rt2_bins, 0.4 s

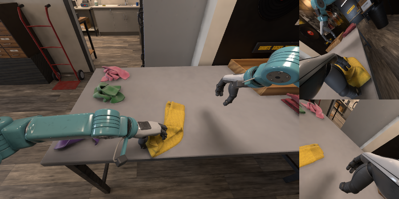R 550 -304 953, 0 0 -100, 100 1 0, 42, tips 15 18 124, 21 76 125, 4 75 126. L 412 -16 848, 7 -15 -99, -42 89 -17, 67, tips 15 -6 124, 21 -88 125, 4 -88 125. Base. Head 0 43. Camera 188 0 1280, 73 0 -68, 0 -100 0

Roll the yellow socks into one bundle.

0 128 128 128 128 128 128 143 128 128 128 128 128 128 128 128 128 128 128 120 128 128 128 77 128 128 128 128 128 128 128 128 128 128 128 128 128 128
